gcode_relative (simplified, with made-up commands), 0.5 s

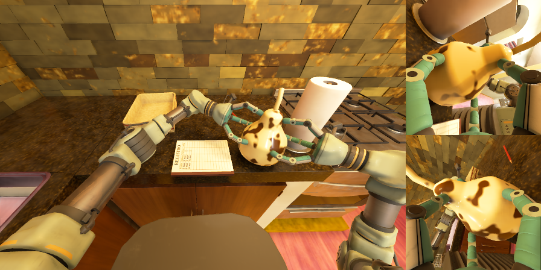R 413 -293 132, 69 70 -16, -18 -5 -98, 111, tips 0 -58 147, 61 29 145, -58 29 146. L 478 -212 133, -54 -83 -16, 0 -18 98, 112, tips 0 58 147, 61 -29 145, -58 -30 146. Camera 107 -8 436, 74 -6 -67, -8 -100 0

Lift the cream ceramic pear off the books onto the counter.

T1 G91 G1 X0.4 Y0.7 Z-8.4 A0.0 B0.0 C0.0 S94.1
T2 G91 G1 X0.3 Y0.5 Z-8.9 A0.0 B0.0 C0.0 S96.5
